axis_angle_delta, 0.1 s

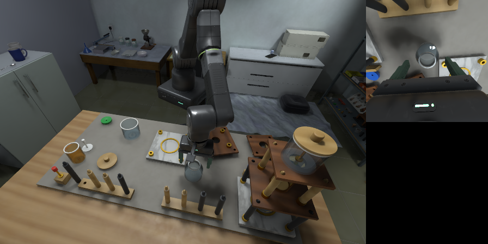R 499 356 106, 0 0 -100, 39 -92 0, 94. Base. Camera 837 521 655, -62 -41 -67, -57 82 2

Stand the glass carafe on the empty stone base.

position: 0.0 -0.2 -0.4; rotation: -0.97 0.03 -0.25 0.1
base: 0.0 0.0 0.0
